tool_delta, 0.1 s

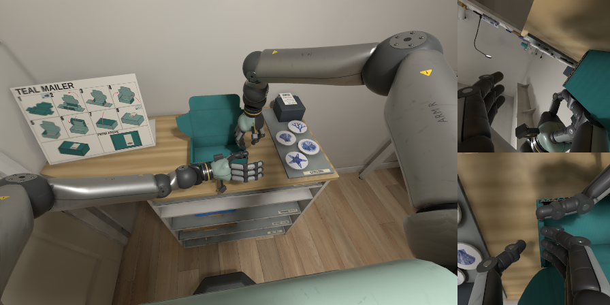R 78 528 500, -2 100 1, -99 -1 -12, 24, tips 0 -22 145, 23 19 145, 0 19 146, -23 20 146. L 80 514 393, 95 5 31, -31 37 88, 99, tips 0 59 145, 23 -58 147, 0 -58 147, -23 -58 147. Base. Head -8 50. Camera 610, 0 76 64, 100 0 0

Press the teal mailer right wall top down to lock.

R499498509501500500502t500500500i500502501m500503501r500502501 L515508498499503493515t500510498i500501500m500501500r500501500 B500500500 E500500
